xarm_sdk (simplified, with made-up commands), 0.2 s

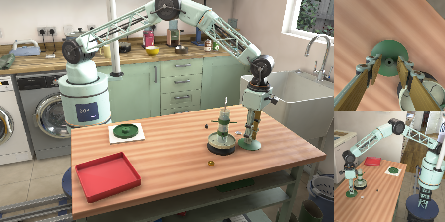R 755 710 50, 0 0 -100, 53 -85 0, 42. Camera 1646 1 703, -85 28 -44, 31 95 0
arm.set_servo_cartesian([754.6, 709.6, 50.3, 179.9, 0.1, 31.7])
arm.set_gripper_position(202)

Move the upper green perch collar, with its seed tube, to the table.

arm.set_servo_cartesian([757.4, 706.8, 89.6, 179.9, 0.1, 31.8])
